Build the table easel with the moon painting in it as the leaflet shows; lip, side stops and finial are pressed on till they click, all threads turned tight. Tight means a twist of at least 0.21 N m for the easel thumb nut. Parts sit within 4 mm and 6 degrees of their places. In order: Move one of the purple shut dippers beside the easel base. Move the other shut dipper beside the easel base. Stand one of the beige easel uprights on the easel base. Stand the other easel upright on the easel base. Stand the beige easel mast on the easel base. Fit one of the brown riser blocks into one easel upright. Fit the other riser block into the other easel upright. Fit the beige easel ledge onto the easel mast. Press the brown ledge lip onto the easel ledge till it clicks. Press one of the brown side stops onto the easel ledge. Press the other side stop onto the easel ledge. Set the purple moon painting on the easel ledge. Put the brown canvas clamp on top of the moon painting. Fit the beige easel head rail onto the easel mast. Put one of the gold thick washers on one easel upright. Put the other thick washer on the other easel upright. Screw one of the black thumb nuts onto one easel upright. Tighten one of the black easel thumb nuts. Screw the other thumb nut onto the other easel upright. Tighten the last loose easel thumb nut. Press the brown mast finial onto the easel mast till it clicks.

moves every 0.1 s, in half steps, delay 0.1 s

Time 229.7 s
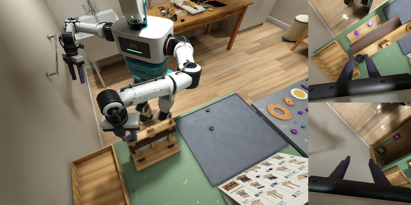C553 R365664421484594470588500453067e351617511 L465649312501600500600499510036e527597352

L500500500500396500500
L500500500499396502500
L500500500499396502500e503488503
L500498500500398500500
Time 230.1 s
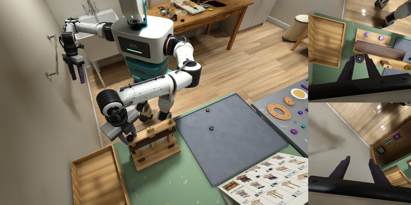C553 R365664421484594470588500453067e351617511 L465649312500600500555500584036e527596352

L500498500500402500500
L500500500500430500500
L500500500500460500500
L500500500500482500500
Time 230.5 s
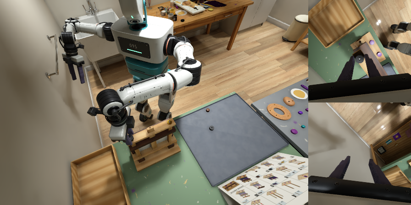C553 R365664421484594470588500453067e351617511 L465649312500600500499500600036e527595352

hold
hold
L500500500500502500485
hold
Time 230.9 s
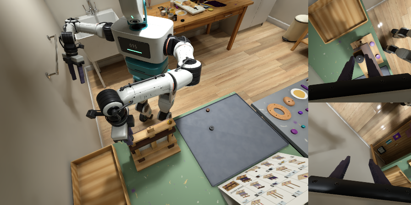C553 R365664421484594470588500453067e351617511 L465649312500600500492500600036e527595352

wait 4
L500500500500500500492
hold
hold
L500500500500544500500
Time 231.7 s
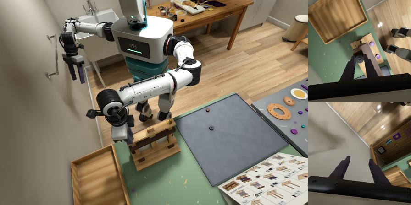C553 R365664421484594470588500453067e351617511 L465649312500600500492500600028e527595352

L500500500500588500500e503504500
L500500500500602500500
L500500500500604500500
L500500500500604500500e503502500
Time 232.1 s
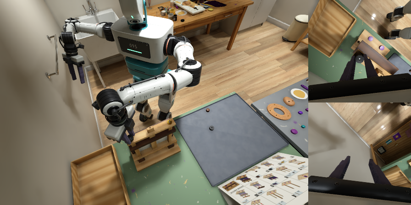C553 R365664421484594470588500453067e351617511 L465649312500600500552500585028e527597352

L500500500500604500500
L500500500500604500500
L500500500501604498500
L500500500501604498500e497502500
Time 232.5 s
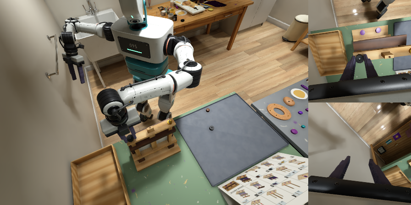C553 R365664421484594470588500453067e351617511 L465649312500600500595500532028e527597352

L500500500500604500500
L500500500500604500500
L500500500501604498500
L500500500501604498500e499502502
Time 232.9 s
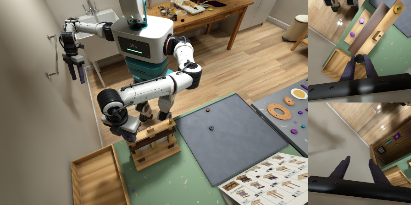C553 R365664421484594470588500453067e351617511 L465649312500600500584500446028e527599351

L500500500500604500500
L500500500500604500500
L500500500500604500500e500500500
L500500500500604500500
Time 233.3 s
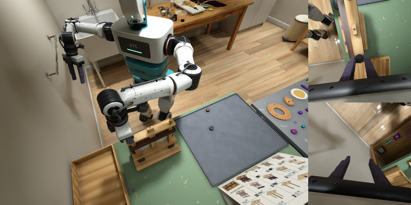C553 R365664421484594470588500453067e351617511 L465649312500600500530500405028e527600351

L500500500500604500500
L500502500500604500500
L500502500500604500500e500500500
L500502500500604500500
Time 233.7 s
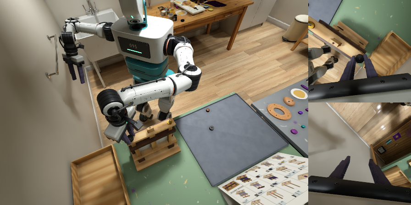C553 R365664421484594470588500453067e351617511 L465649312500600500444500417028e527600351

L500502500501604498500
L500502500501604498500
L502502501500604500500e501500498
L502502501500604500500
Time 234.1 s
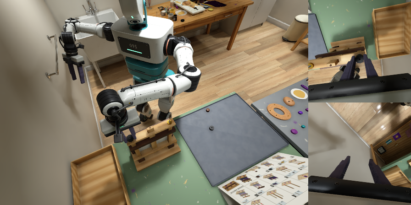C553 R365664421484594470588500453067e351617510 L465649312500600500402500482028e527601351

L500502500501604498500
L500502500501604498500
L500502500500598500500e498496499
L502502501500568500500
